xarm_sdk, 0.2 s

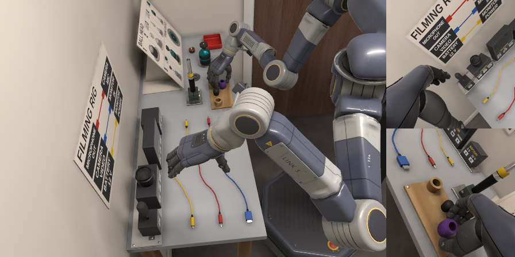R 465 -247 29, 0 0 -100, 70 72 0, 40, tips 15 19 125, 21 74 126, 4 74 126, -13 75 122, -28 76 109. L 419 397 350, 0 0 -100, -100 0 0, 96, tips 15 12 123, 21 -106 124, 4 -106 125, -13 -107 122, -28 -104 102. Base. Camera 292 782 954, 21 -62 -76, -98 -18 -12
right.set_servo_cartesian([464.9, -246.7, 29.2, -179.9, -0.1, 135.8])
right.set_gripper_position(356)
right.move_thumb(15.1, 18.9, 124.7)
right.move_index(21.1, 74.1, 125.6)
right.move_middle(3.8, 74.0, 125.6)
right.move_ring(-12.6, 74.8, 121.8)
right.move_little(-27.7, 76.4, 109.4)
left.set_servo_cartesian([418.9, 396.8, 350.5, 179.9, -0.1, -90.0])
left.set_gripper_position(850)
left.move_thumb(15.1, 12.0, 123.1)
left.move_index(21.1, -105.7, 124.2)
left.move_middle(4.0, -106.2, 125.3)
left.move_ring(-12.5, -106.9, 121.5)
left.move_little(-28.1, -104.4, 102.2)
base.move(0.0, 0.0, 0.0)

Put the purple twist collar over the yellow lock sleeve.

right.set_servo_cartesian([464.9, -246.3, 26.9, -180.0, 0.0, 135.7])
right.set_gripper_position(357)
right.move_thumb(15.3, 18.7, 124.7)
right.move_index(21.0, 75.0, 125.6)
right.move_ring(-12.6, 74.9, 121.8)
right.move_little(-27.6, 76.5, 109.4)
left.set_servo_cartesian([418.8, 396.9, 350.4, 179.9, -0.1, -90.0])
base.move(0.2, 0.1, 0.0)
